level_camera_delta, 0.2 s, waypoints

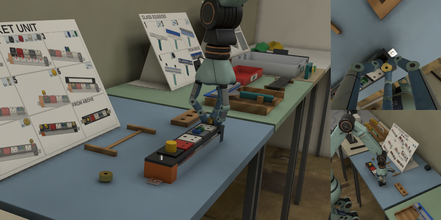R 130 290 1004, 0 100 0, 100 0 -9, 18, tips 0 -16 145, 18 2 145, -11 14 145. Base. Camera 1145, 2 26 96, 100 -6 0

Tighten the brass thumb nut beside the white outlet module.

R500499499500523500485t500517490i473497486m516479486 B500501500
